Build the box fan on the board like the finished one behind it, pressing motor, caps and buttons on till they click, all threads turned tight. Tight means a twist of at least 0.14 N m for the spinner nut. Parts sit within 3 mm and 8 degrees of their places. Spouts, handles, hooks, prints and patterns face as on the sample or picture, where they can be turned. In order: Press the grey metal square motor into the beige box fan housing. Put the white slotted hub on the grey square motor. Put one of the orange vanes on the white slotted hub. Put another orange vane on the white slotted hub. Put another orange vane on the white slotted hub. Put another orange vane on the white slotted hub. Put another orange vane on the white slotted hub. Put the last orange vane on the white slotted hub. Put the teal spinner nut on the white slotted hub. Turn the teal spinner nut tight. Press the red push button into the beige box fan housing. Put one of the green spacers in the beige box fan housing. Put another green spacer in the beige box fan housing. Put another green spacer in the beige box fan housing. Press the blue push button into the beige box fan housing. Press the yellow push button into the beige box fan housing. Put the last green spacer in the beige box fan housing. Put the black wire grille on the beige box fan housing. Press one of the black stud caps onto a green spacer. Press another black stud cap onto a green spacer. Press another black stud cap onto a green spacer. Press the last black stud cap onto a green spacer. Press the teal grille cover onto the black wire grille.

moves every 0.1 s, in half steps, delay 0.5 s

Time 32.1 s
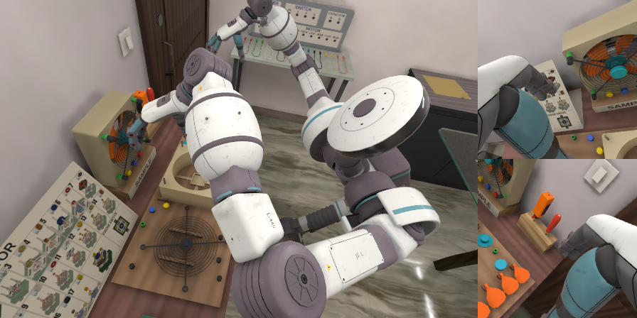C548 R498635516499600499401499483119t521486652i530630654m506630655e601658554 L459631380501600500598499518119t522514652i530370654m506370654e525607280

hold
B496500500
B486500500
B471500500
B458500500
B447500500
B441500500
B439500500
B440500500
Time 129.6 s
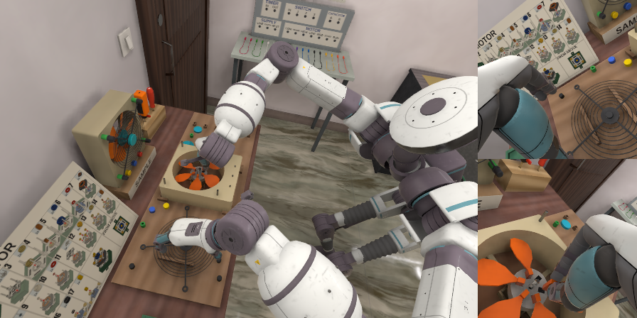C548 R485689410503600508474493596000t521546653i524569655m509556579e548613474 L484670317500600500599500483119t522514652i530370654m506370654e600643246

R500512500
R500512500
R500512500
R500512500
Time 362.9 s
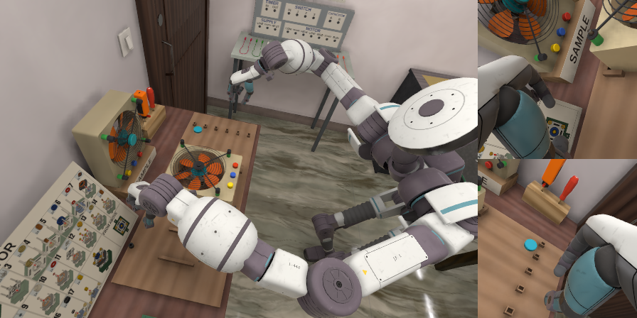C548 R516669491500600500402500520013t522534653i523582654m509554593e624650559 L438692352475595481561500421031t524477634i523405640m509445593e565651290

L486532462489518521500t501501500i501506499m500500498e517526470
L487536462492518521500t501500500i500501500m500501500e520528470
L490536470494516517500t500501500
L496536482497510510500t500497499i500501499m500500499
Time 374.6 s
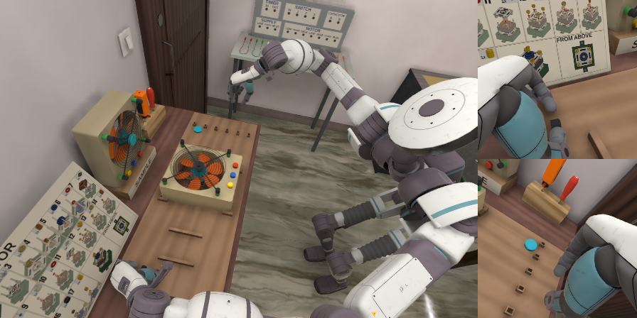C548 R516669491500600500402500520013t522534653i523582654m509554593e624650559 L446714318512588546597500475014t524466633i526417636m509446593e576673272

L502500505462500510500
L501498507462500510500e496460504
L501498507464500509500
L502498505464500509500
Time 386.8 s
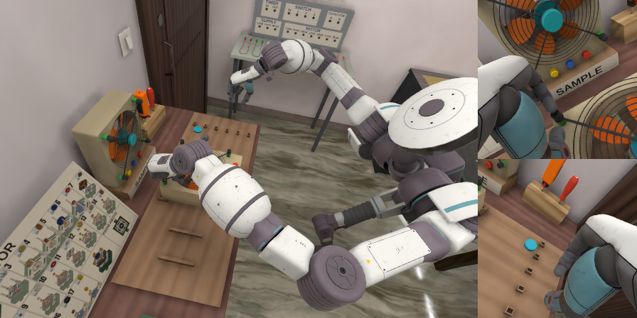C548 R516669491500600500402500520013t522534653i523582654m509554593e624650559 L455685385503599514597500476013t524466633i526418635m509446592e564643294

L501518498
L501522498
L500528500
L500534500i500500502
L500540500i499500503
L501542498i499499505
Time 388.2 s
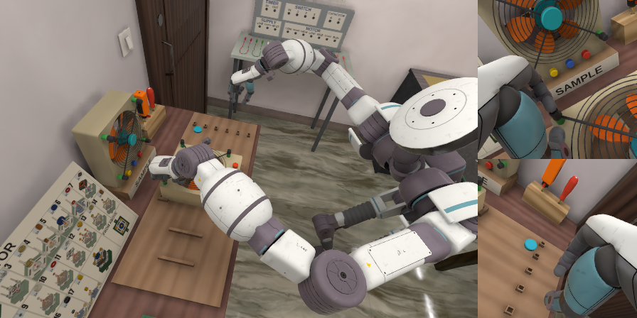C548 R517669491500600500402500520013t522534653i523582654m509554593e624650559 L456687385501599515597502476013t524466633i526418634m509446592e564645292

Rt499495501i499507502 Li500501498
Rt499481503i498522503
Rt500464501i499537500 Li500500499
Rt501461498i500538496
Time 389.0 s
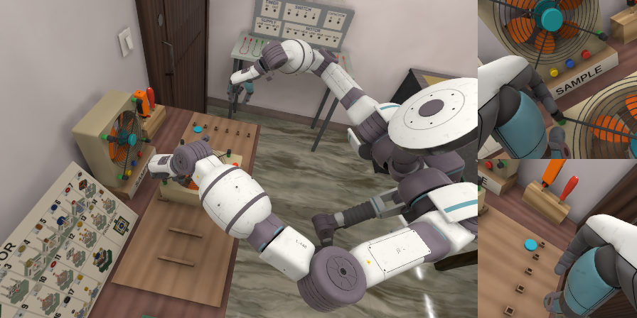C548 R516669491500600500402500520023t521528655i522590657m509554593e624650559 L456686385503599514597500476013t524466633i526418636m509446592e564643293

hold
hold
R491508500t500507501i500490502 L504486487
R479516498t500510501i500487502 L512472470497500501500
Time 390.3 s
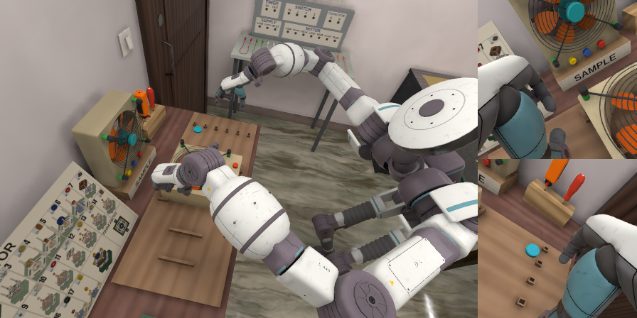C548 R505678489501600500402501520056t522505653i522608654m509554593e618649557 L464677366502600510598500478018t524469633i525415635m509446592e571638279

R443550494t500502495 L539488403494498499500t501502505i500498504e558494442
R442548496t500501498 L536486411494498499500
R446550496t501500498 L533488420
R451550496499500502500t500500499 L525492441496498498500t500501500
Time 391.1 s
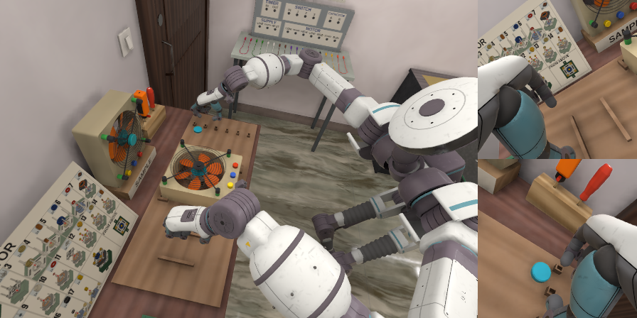C548 R480698487501600500402501520030t524523635i524593636m509554593e601649549 L481670325500600501598501482044t522486652i522397653m509446592e596635251

R497520501
R500510500
hold
L500500500
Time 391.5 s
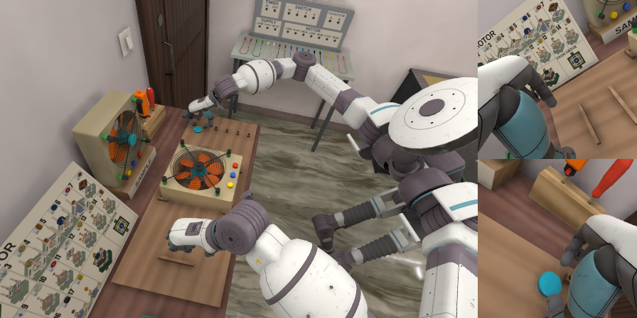C548 R472708486501600500402501520030t524523634i524593636m509554593e594650546 L484670318500600500598500482045t522487652i522397653m509446592e601636246

hold
R500502500
R502508501
R503514504
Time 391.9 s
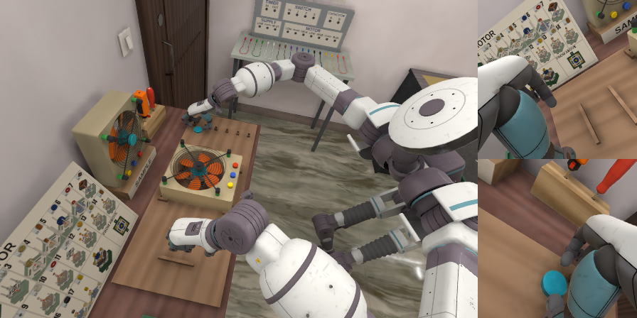C548 R471712486500600500402500520030t524523634i524593636m509554593e593652545 L484670318500600500598500483045t522487652i522397653m509446592e601636246

R501518503
R502518501
hold
R500502500
Rt500502499i500498499
Rt501505499i501495499
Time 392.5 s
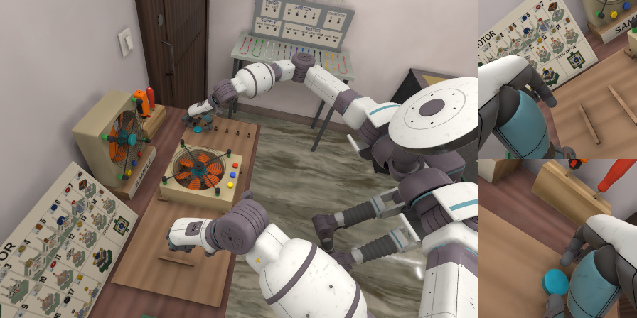C548 R471713487500600500402500520030t524523634i524593636m509554593e593652545 L484670318500600500598500483045t522487652i522397653m509446592e601636246

Ri501495500
Rt500503500i500495500
R500500500t500504500i501495500
Rt500501500i500498500
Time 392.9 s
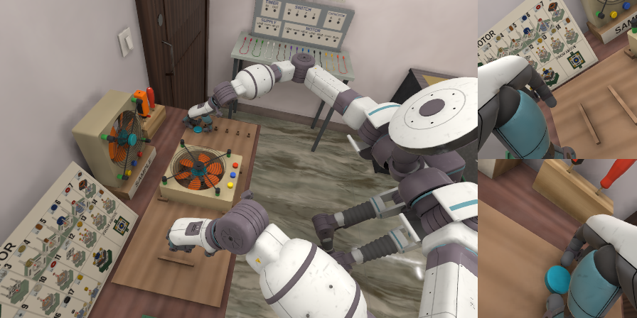C548 R471715487500600500402500520030t524523634i524593636m509554593e593653545 L484669318500600500598500483045t522487652i522397653m509446592e601636246

Rt500501499i500498499m500500499
Rt500504498i500495498m500500496
Rt500507498i501493497
Rm500500496
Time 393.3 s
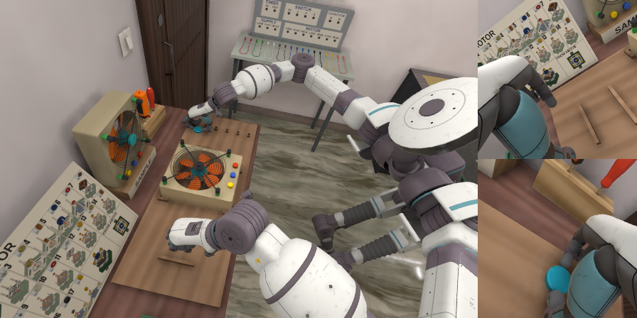C548 R471715487500600500402500520023t524528633i525588635m509554593e593653545 L484670318500600500598500483045t522487652i522397653m509446592e601636246

Rt500508499i501492498m500500496
Rt501508498m500500496
Ri501492498m500500496
Rm500500496
hold
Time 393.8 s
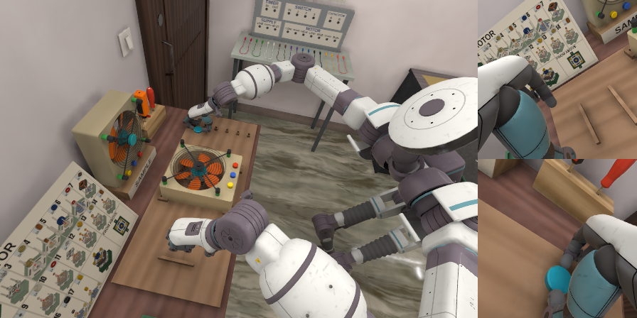C548 R471715487500600500402500520020t524529633i525586634m509554590e593653545 L484670318500600500598500483045t522487652i522397653m509446592e601636246

R500498500m500500496
R500480500e500488500
R500458496
R502434479m500501498
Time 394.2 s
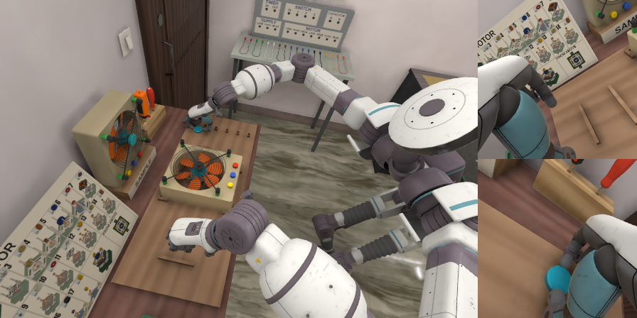C548 R471715487500600500402500520020t524530633i525586635m509554585e593653545 L484669318500600500598500483045t522487652i522397653m509446592e601636246

R505422458
R506422438
R507434423e465470476
R508446412
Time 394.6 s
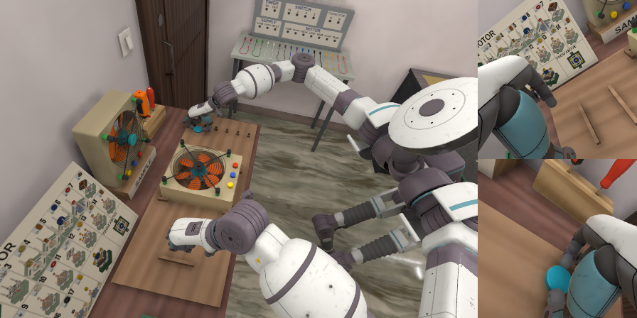C548 R471714487500600500402500520020t525530633i525586635m509554580e593652545 L484670318500600500598500483045t522487652i522397653m509446592e601636246

R509452406501500498500
R510460404
R511464402e454474457
R511470402e450474453
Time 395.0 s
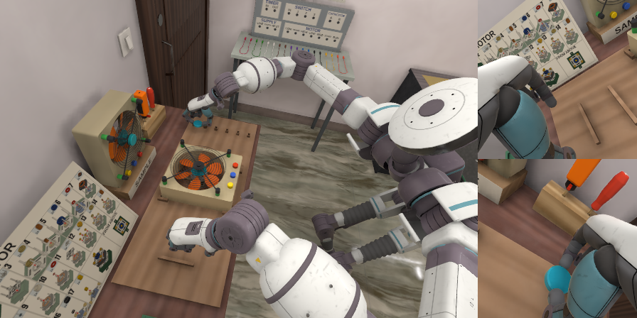C548 R472699479500600500402500520020t525530633i525586635m509555578e590648543 L484669318500600500598500483045t522487652i522397653m509446592e601636246

R510472400e448474447
R511480398e449476446
R509482397e447480440
R511486398e450482439
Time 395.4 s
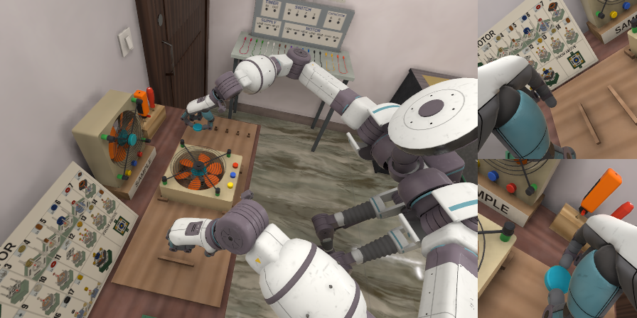C548 R474688459500600500402500520020t525530633i525586635m509555578e581643536 L484669318500600500598500483045t522487652i522397653m509446592e601636246

R511494398e450484435
R510506409e456490440
R506516425e466494452
R504524455
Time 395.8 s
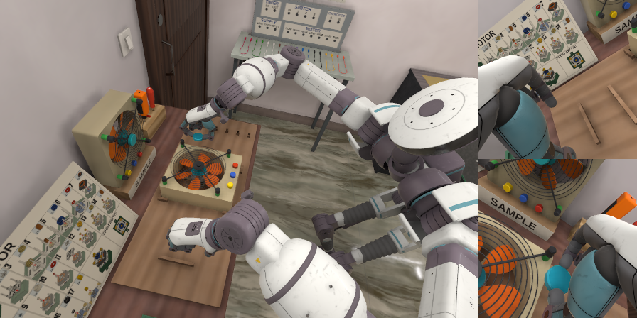C548 R476682437500600500402500520020t525530633i525586635m509555578e570637525 L484670318501600500598499483045t522487652i522397653m509446592e601636246

R504526479498500499500
R503518495
R500506500
hold
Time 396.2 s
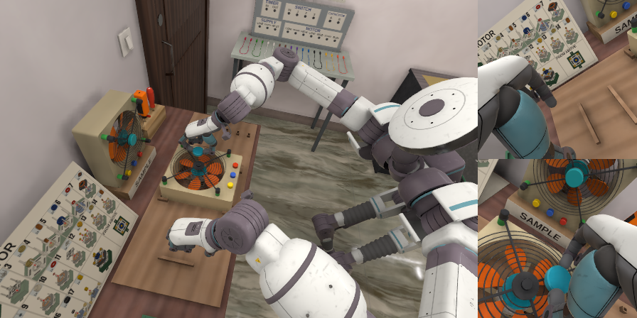C548 R478681416500600500402500520020t525530633i525586635m509555578e560634512 L484670318501600500598499483045t522487652i522397653m509446592e601636246

hold
hold
hold
R500502500
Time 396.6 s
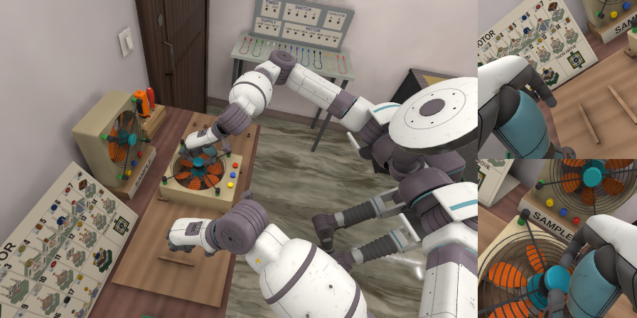C548 R479686410501600500402501520020t525530633i525586635m509555578e557635508 L484670318501600500598499483045t522487652i522397653m509446592e601636246

R500506500501500498500
R500508500502500496500
R500510500
R500512500
R500512500
R500510500
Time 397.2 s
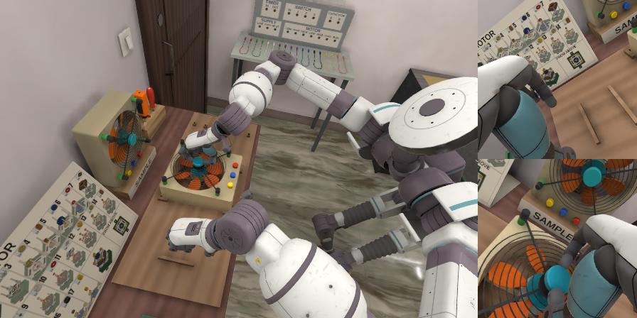C548 R479686410501600499402501520020t525530633i525586635m509555578e557635508 L484670318500600500598500483045t522487652i522397653m509446592e601636246

R500508500
hold
R498498499
hold
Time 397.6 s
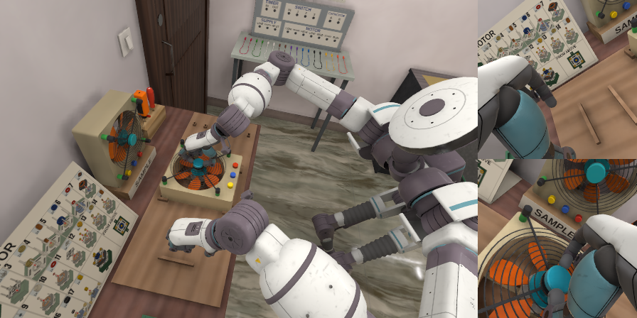C548 R479688409502600500402502520020t525530633i525586635m509555578e556636507 L484670318500600500598500483045t522487652i522397653m509446592e601636246

hold
hold
hold
hold
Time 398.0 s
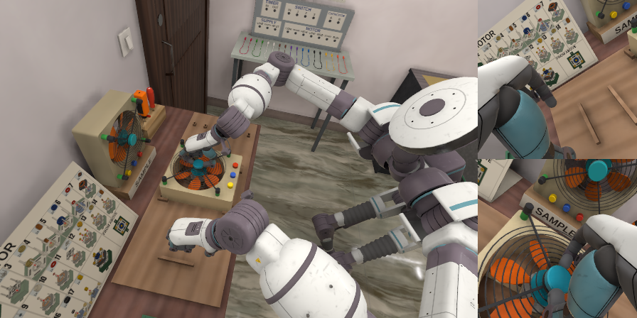C548 R479689409502600500402502520020t525530633i525586635m509555578e556637507 L484670318500600500598500483045t522487652i522397653m509446592e601636246

Rt500504499i500496499
Rt500500499i500499500
Rt500499500i500501500
hold
Rt500499500i500501500
Rt500499500
Rt500496500i499504500
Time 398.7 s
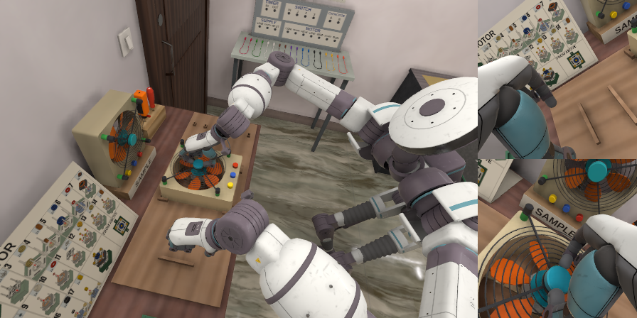C548 R479689409502600500402502520020t525530633i525586635m509555578e556637507 L484669318500600500598500483045t522487652i522397653m509446592e601636246

Rt500495499
Ri500502499
Rt500499500i500501500m500499506
R502496501t500501501m500499507
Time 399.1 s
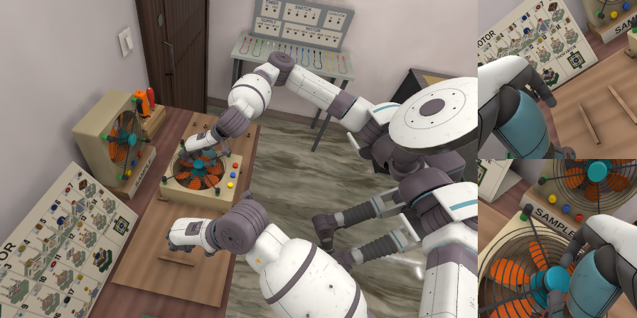C548 R479689409502600500402502520023t525528633i525588635m509555578e556637507 L484669318500600500598500483045t522487652i522397653m509446592e601636246

R502490501m500501509
R509484500m500500508
R518482500499500502500m500500507
R527486500
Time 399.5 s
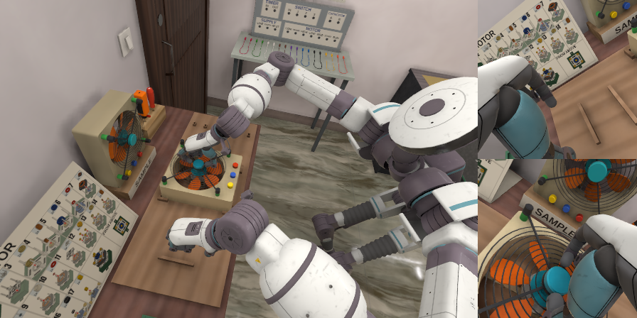C548 R479689409502600500402502520029t525523632i525591635m509555578e556637507 L484670318500600500598500483045t522487652i522397653m509446592e601636246

R531494500499500502500
R525500499m500500501
R514506498501500503500
R505512498
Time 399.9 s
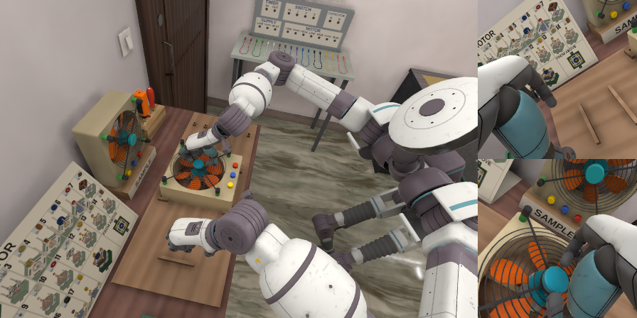C548 R481686409502600500402502520028t524524633i525592635m509555589e556636507 L484670318500600500598500483045t522487652i522397653m509446592e601636246

R503518499
R502520501
R502526501e501504503
R500532500
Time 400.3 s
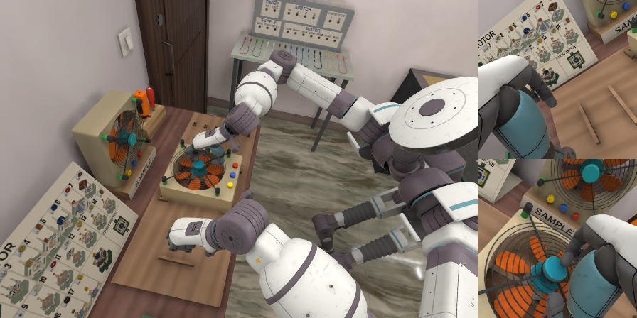C548 R486685409500600499402501520028t524524634i525592635m509554592e558636510 L484669318500600500598500483045t522487652i522397653m509446592e601636246

R500538500
R502540501i499501504
R502540501
R503524499i499502507
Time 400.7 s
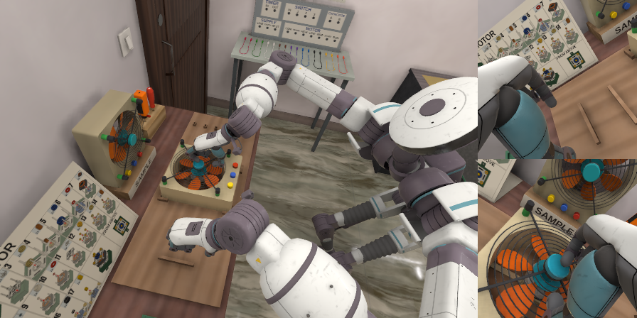C548 R486687409499600499402499520028t524524634i525592633m509554593e558637510 L484669318500600500598500483045t522487652i522397653m509446592e601636246

R503496499
R503484499502500492500i499502507
R500492500i499502504
hold
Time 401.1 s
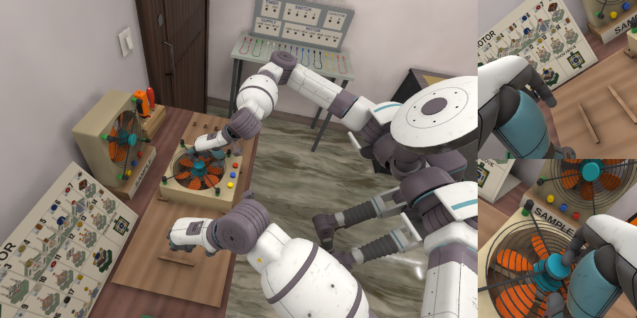C548 R486688409497600499402497520027t524524634i525591631m509554593e559637511 L485669318500600500598500483045t522487652i522397653m509446592e601636246

Ri500501500
Ri500501499
R501492507e504490504 Le498500499
R504476518i500500498e513482513
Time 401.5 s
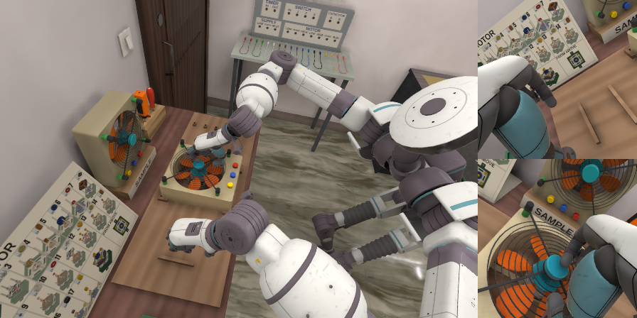C548 R487686409499600500402499520028t524524634i524592638m509554593e558637510 L484670318501600500598499483045t522487652i522397653m509446592e601636246

R513462542i500499498
R522456569
R526458591t497495507i499504506
R531464600t495492513i497508512e566500573
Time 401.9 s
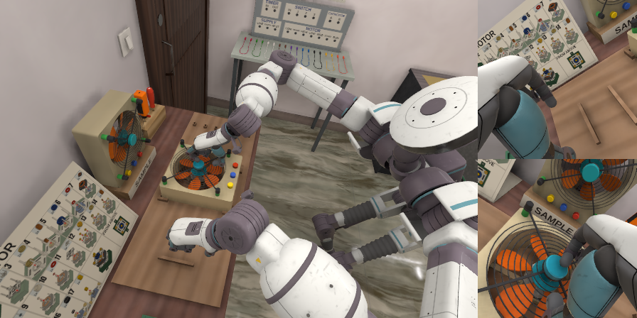C548 R487686409500600500402500520029t525524634i524593638m509554593e558636510 L484669318500600500598500483045t522487652i522397653m509446592e601636246

R530466602t497491515i497510516e572498571
R531468600t499492512i498509512
R531472600t502491507i500509506
R530470602t502488504i501510502
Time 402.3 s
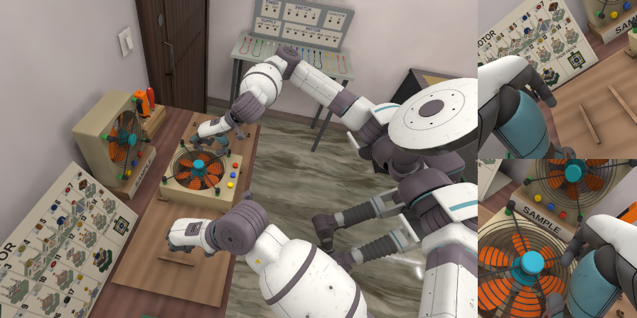C548 R490678420500600500402500520028t525524634i524592636m509554593e564634517 L484669317500600500598500483045t522487652i522397653m509446592e601636246

R530474597t502488501i500511500
R525476589t501487500i500511500e567510545
R521482571t499488500i500510500
R514486547t498488499i500510499
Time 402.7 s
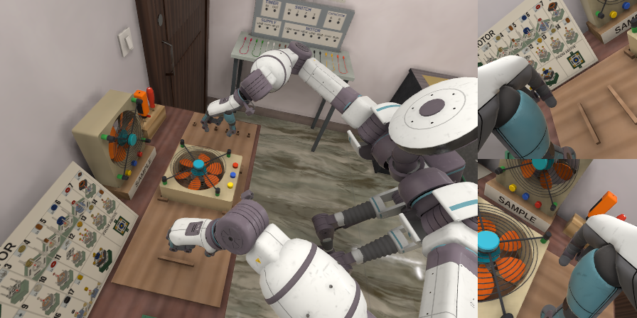C548 R496671442499600499402500520046t521513651i521606654m509554593e579635533 L484670318500600500598500483045t522487652i522397653m509446592e601636246

R509494527t499491498i501508498
R502498510
Ri500502499
R500500500t500499500
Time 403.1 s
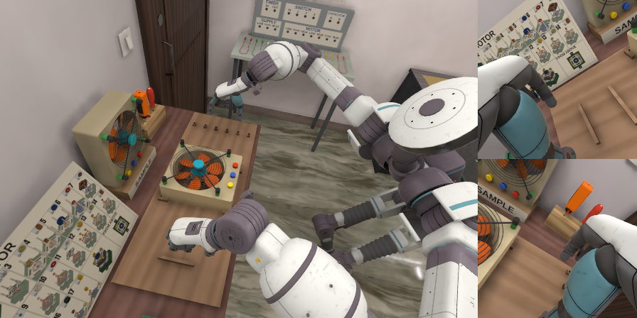C548 R502665462500600499402500520069t523498653i521620654m509554593e595639545 L484669318500600500598500482045t522487652i522397653m509446592e601636246

hold
hold
hold
hold
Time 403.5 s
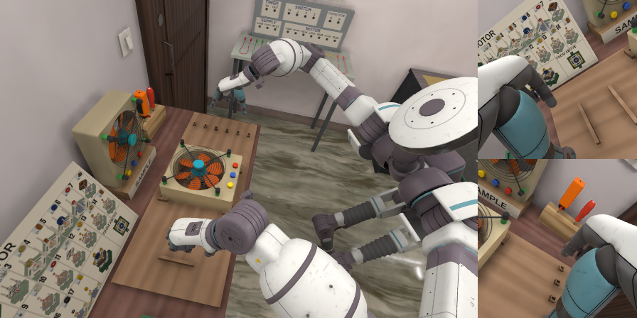C548 R504664467500600499402500520083t522487652i522626654m509554593e600640548 L484670318500600500598500483045t522487652i522397653m509446592e601636246

hold
hold
hold
hold
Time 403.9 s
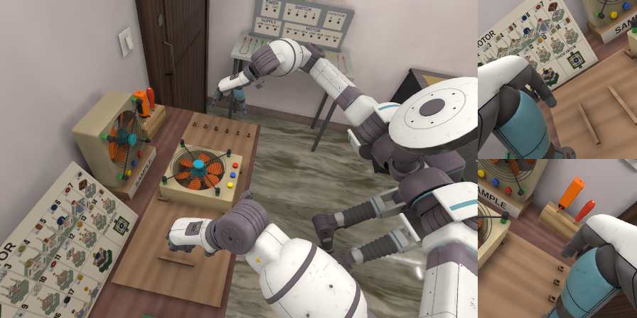C548 R504664467500600500402500520083t521486652i522625654m509554593e600640548 L484669318500600500598500483045t522487652i522397653m509446592e601636246

hold
hold
hold
hold
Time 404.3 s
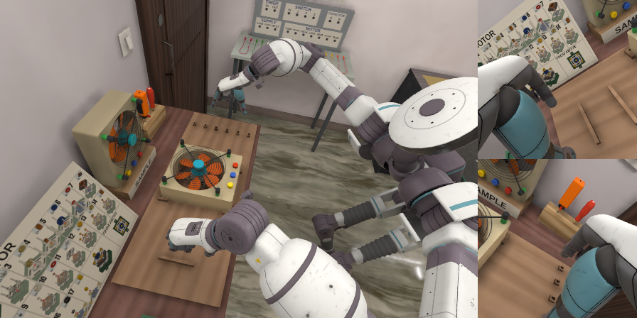C548 R504664467500600500402500520082t521486652i522625654m509554593e600640548 L484669318500600500598500483045t522487652i522397653m509446592e601636246

hold
